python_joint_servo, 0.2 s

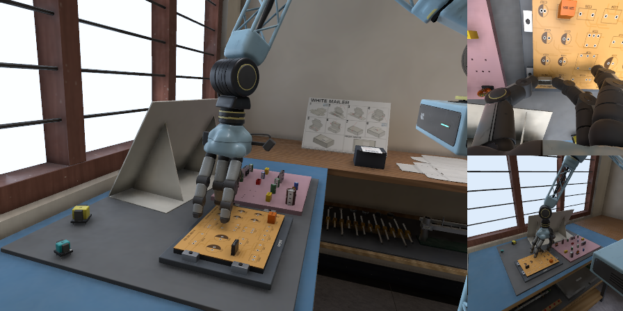R joints 8 47 31 119 -49 26 -32, 588 182 61, -1 5 -100, -5 100 5, 25, tips 0 -26 176, 30 94 176, 0 23 178, -30 94 176. Torso joints 597. Base. Camera 346 827 330, 33 -92 -23, -94 -35 6
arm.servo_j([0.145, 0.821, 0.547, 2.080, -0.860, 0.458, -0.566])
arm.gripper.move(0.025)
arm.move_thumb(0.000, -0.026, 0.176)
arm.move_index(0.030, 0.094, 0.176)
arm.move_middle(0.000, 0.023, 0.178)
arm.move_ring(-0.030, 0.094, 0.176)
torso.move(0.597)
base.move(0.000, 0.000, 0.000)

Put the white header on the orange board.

arm.servo_j([0.145, 0.823, 0.547, 2.080, -0.861, 0.456, -0.567])
arm.gripper.move(0.011)
arm.move_thumb(0.000, -0.025, 0.175)
arm.move_index(0.030, 0.095, 0.176)
arm.move_middle(0.000, 0.022, 0.177)
